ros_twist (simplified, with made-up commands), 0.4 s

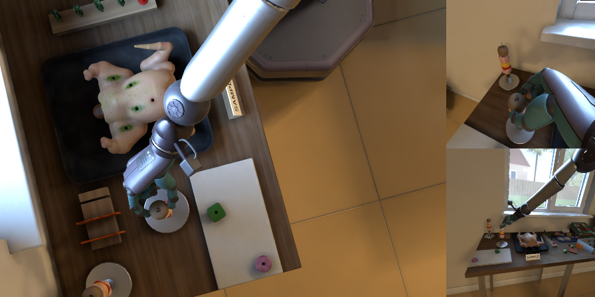R 741 223 177, 28 55 -79, 90 -45 1, 19, tips 16 24 124, 16 70 125, 6 45 63, -10 42 56, -22 42 51. Camera 667 311 1333, -7 -7 -99, -69 72 0

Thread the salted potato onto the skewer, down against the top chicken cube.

twist: {linear: {x: -0.001, y: -0.001, z: 0.005}, angular: {x: 0.00, y: 0.00, z: 0.00}}
gripper: {position: 0.026}
thumb: {thumb_x: 0.000, thumb_y: -0.033, thumb_z: 0.003}
index: {index_x: -0.003, index_y: 0.034, index_z: 0.004}
middle: {middle_x: 0.000, middle_y: 0.000, middle_z: 0.000}
ring: {ring_x: 0.000, ring_y: -0.005, ring_z: 0.000}
little: {little_x: 0.000, little_y: 0.000, little_z: 0.000}
